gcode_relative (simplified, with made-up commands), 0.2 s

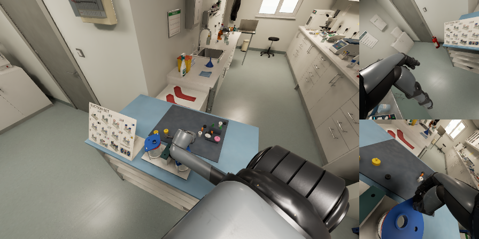R 439 -362 167, 0 0 -100, 43 -90 0, 19, tips 16 29 123, 25 65 124, 6 63 124, -13 42 58. L 370 482 601, 0 0 -100, -100 0 0, 96, tips 17 13 122, 29 -106 123, 6 -107 125, -18 -107 121. Base. Head -38 45. Camera 113 -50 826, 56 -44 -71, -62 -79 0

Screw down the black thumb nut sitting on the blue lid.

T1 G91 G1 X-0.3 Y0.1 Z0.2 A0.0 B0.0 C-22.2 S4.0
M100 (base) -0.1 0.0 0.0
